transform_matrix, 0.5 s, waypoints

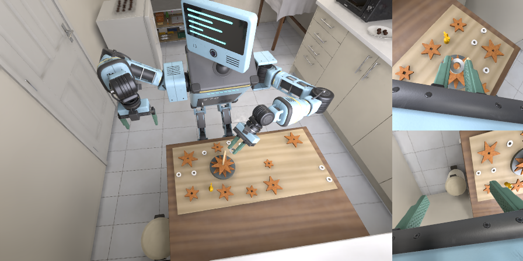R 392 -407 1153, 0 0 -100, 0 100 0, 110. L 495 -22 996, 29 -63 -72, -91 -42 0, 24. Base. Camera 899 -219 1769, -57 4 -82, 14 99 -5
right matrix: -1.000 0.000 0.001 0.392 0.000 1.000 -0.001 -0.407 -0.001 -0.001 -1.000 1.153; gripper: 0.110
left matrix: 0.307 -0.906 0.291 0.495 -0.655 -0.423 -0.626 -0.022 0.690 0.002 -0.723 0.996; gripper: 0.024
base: 0.000 0.000 0.000

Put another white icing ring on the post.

right matrix: -1.000 0.000 0.001 0.392 0.000 1.000 0.000 -0.407 -0.001 0.000 -1.000 1.152
left matrix: 0.302 -0.912 0.279 0.483 -0.661 -0.411 -0.628 -0.050 0.687 0.005 -0.726 0.991; gripper: 0.023
